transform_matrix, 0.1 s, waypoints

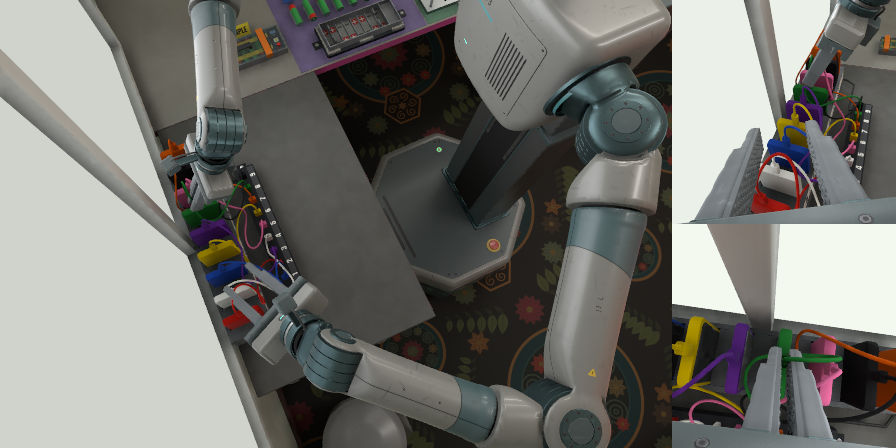R 722 -61 202, 42 -1 -91, -2 -100 0, 7. L 686 166 327, 34 -75 -57, -91 -41 0, 43. Base. Camera 609 388 1226, -12 -27 -96, -91 42 0
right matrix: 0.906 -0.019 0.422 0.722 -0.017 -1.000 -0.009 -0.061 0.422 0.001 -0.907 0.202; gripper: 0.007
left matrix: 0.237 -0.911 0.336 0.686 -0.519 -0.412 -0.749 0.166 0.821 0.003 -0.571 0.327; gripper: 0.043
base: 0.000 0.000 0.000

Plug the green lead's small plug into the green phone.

right matrix: 0.909 -0.012 0.416 0.723 -0.011 -1.000 -0.006 -0.062 0.416 0.001 -0.909 0.203; gripper: 0.000
left matrix: 0.238 -0.911 0.337 0.687 -0.520 -0.412 -0.749 0.166 0.821 0.003 -0.571 0.327
base: 0.000 0.001 0.000
